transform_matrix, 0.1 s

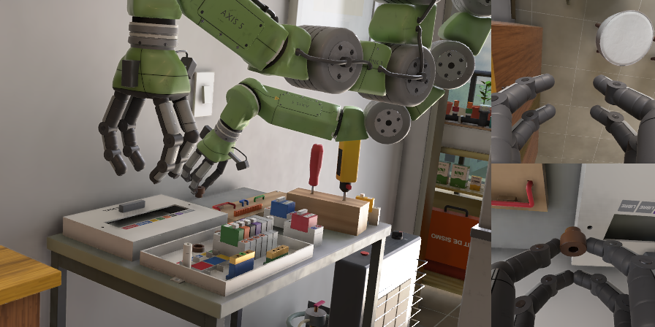R 612 60 931, 51 3 -86, -10 100 -2, 21, tips 18 -17 146, 18 19 146, -18 6 142, -18 -6 142. L 207 643 1125, 0 0 -100, -99 -11 0, 39, tips 18 28 146, 18 -27 146, -18 -27 146, -18 28 147. Base. Camera -369 1241 1313, 57 -80 -21, -80 -59 8
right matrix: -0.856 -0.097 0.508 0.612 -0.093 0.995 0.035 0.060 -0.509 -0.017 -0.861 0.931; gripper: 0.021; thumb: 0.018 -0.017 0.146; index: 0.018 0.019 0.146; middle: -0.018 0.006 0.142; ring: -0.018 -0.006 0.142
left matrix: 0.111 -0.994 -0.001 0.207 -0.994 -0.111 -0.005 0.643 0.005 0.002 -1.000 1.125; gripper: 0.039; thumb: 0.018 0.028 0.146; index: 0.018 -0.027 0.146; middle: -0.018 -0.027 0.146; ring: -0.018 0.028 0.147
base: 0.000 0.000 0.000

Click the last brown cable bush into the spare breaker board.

right matrix: -0.852 -0.141 0.505 0.576 -0.130 0.990 0.056 0.103 -0.508 -0.018 -0.861 0.933; gripper: 0.006; thumb: 0.018 -0.003 0.140; index: 0.018 -0.002 0.138; middle: -0.018 0.000 0.139; ring: -0.018 0.001 0.139
left matrix: 0.111 -0.994 -0.001 0.207 -0.994 -0.111 -0.005 0.643 0.004 0.002 -1.000 1.125; gripper: 0.038
